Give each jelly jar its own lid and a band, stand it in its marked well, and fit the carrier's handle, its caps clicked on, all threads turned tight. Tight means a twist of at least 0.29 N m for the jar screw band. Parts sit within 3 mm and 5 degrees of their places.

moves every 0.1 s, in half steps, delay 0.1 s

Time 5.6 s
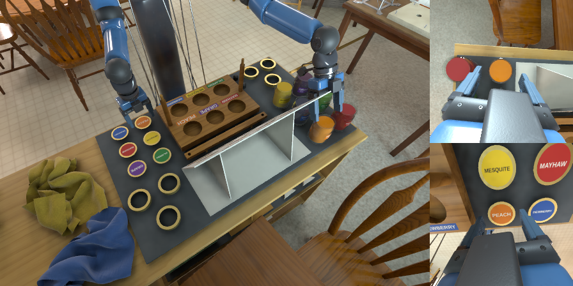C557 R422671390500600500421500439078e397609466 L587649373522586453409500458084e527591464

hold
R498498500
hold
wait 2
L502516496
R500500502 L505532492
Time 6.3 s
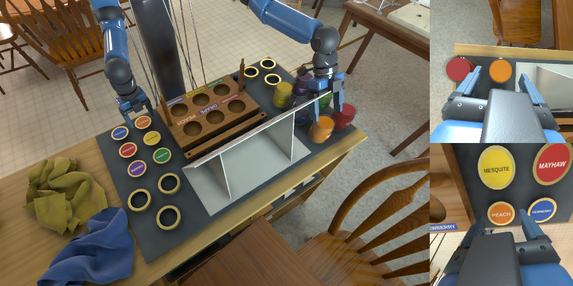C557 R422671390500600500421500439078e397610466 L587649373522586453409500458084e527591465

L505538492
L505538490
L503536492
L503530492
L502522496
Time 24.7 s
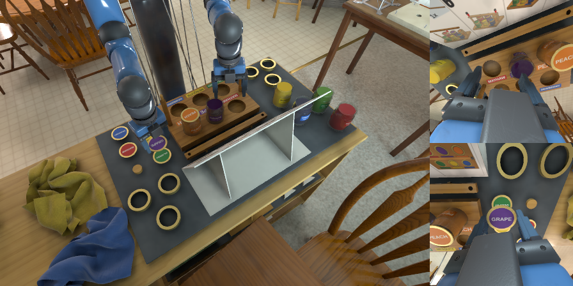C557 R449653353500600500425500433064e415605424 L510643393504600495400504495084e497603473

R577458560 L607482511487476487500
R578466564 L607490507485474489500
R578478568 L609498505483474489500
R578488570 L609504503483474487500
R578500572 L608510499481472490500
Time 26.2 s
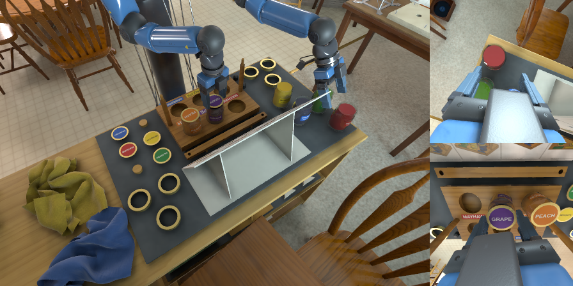C557 R494649391500600500426500433064e428605435 L600648388540584463430502429084e524597472

L541502490494496499500
L516500495
L502498498
hold
hold
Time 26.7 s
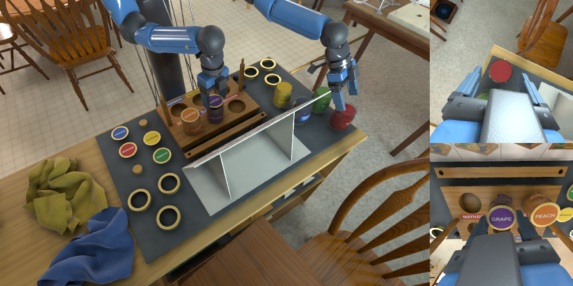C557 R494649391500600500426500433064e428605435 L608648387542582461432500427084e530592469

R500502500 L504516496
R500504500 L507534491
R500506500 L509540491
R500506500 L507540493
R500504500 L507534493
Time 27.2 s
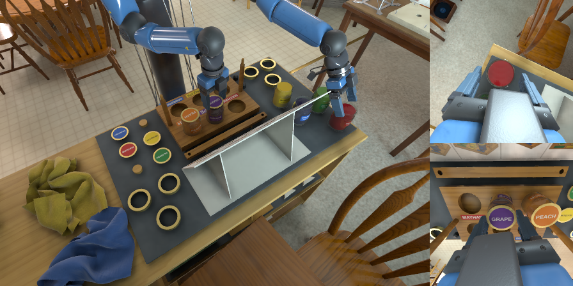C557 R494650391500600500426500433064e428605435 L610656385542582461432500427084e532589466

R500502500 L507530493
R500502500 L506522496
L502514498
hold
L500500500
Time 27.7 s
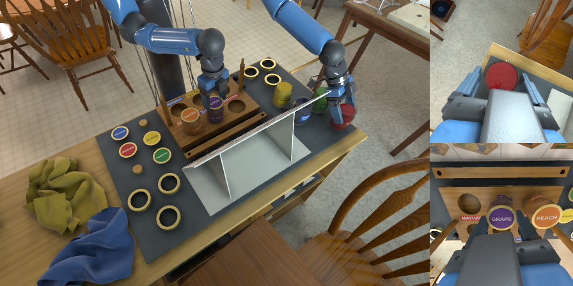C557 R494651391500600500426500433064e428605435 L611662384542582461432500427084e537583461

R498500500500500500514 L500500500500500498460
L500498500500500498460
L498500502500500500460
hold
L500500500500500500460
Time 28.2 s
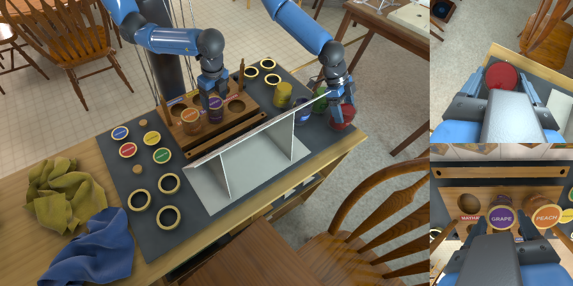C557 R494651391500600500426500433076e428605435 L611662384542582461432500427069e537584461

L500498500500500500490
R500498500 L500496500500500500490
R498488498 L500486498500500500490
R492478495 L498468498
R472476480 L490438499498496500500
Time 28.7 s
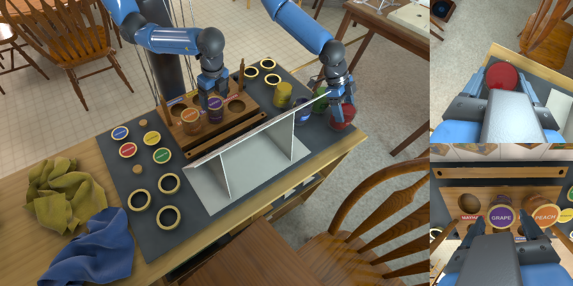C557 R494650391500600500426500433078e428605435 L611662384542582461432500427069e536584462

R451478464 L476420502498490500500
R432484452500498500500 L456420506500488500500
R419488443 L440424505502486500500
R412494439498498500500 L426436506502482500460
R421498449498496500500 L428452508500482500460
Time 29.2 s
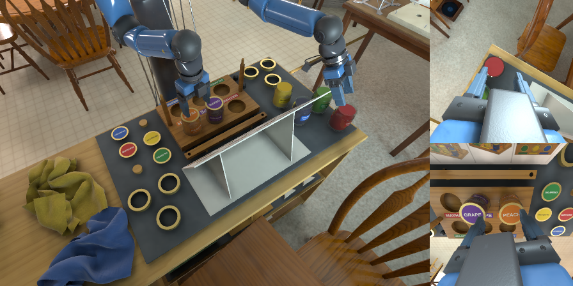C557 R476645379501600500427501432078e422606433 L600640384546582465440500420052e526594468

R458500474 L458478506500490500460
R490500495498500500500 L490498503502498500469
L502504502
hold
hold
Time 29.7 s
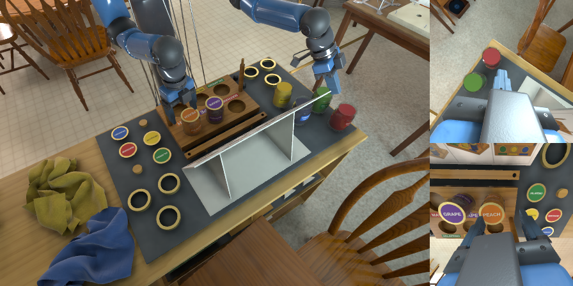C557 R468645374501600499428500431078e418607433 L593635385548582468445500417000e520597470

hold
R485500493 L504504500500502500540
R469504485502500502500 L516512501500504500540
R446508475500498500500 L532526503500510500540
R427512464 L545536504500514500540
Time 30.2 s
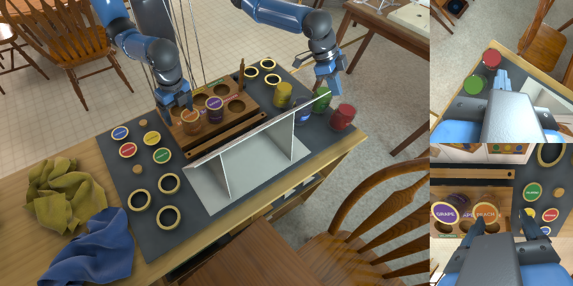C557 R463645371501600500428500431078e417607433 L595638385547582467442501418000e521597470

R413518463496498498500 L549542504500516500540
R405524466494498499500 L546540502498516500540
R403532472494496501500 L532526503498512500540
R406542480 L518514502500506500540
R408552486502496502500 L510506501500502500529
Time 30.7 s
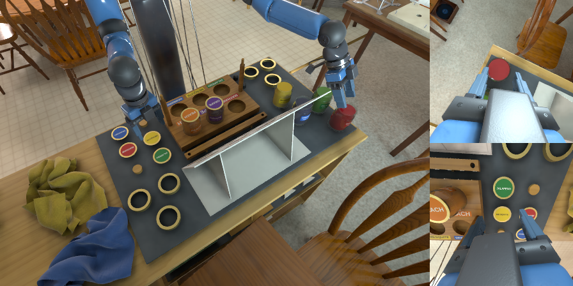C557 R441651363502600496430499429078e409609437 L606647386542582461433500426055e529593469

R412558485504496504500 L502502502
R420562485504498504500
R431558486504498504500
R449544490
R469528495
